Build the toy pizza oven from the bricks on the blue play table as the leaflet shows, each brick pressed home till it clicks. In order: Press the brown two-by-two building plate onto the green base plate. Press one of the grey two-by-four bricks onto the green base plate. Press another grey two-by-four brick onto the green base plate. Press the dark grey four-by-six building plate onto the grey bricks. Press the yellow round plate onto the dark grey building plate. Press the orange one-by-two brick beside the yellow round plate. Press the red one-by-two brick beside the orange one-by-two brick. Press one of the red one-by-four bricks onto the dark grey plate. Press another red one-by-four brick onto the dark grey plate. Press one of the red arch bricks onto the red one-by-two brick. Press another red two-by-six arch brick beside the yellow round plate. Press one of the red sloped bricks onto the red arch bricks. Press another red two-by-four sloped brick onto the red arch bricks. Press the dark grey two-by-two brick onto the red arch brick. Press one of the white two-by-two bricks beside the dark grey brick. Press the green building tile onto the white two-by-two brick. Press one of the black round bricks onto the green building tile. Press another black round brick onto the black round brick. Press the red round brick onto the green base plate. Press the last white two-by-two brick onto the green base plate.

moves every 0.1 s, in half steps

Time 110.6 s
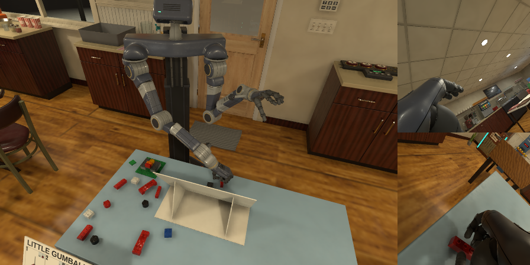C537 R536735452500600500599500490014t518526606i517568607m506543575r490540566l479539559e453672503 L579626456532538413487593535096t515512623i521394624m504394625r487393622l472396602e526690544

hold
hold
Rt500504500i500496500
Rt500505500
Ri501495500
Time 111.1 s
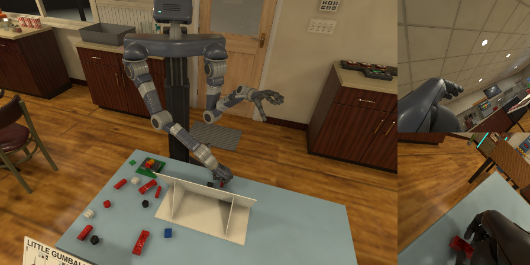C537 R537736452500600500599500490010t518529606i517565607m506543575r490540566l479539559e454672503 L579626456532537413487593535096t515512623i521394624m504394625r487393622l472396602e526690544

Ri501495500
hold
Rt500501500i500495500
Rt500502500i500496500
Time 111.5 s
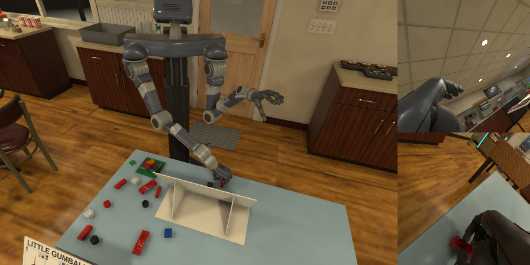C537 R537736452500600500599500490006t518531606i518561608m506543575r490540566l479539559e454672503 L579626456532537413487593535096t515512623i521394624m504394625r487393622l472396602e526690544

Rt500501500i499500500
Rt500504498i501496498m500500498r500501499l500500499
Rt501510495i502490494m500500497r500500497l500500498
Rt502514493i503486492m500500497l501500497
